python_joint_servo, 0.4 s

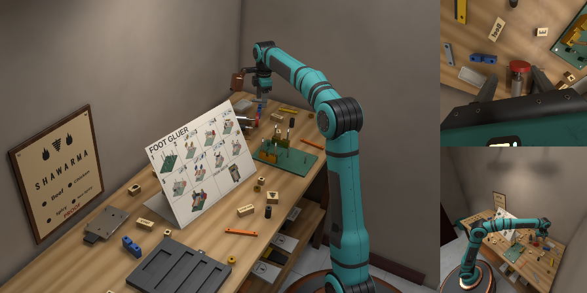R joints 39 19 77 0 85 -82, 671 -493 131, -1 1 -100, -68 74 1, 70. Base. Camera -43 1081 1110, 41 -70 -58, -86 -51 2
arm.servo_j([0.680, 0.325, 1.346, -0.001, 1.475, -1.425])
arm.gripper.move(0.070)
base.move(0.000, 0.000, 0.000)

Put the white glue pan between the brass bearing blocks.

arm.servo_j([0.672, 0.566, 1.038, 0.002, 1.531, -1.970])
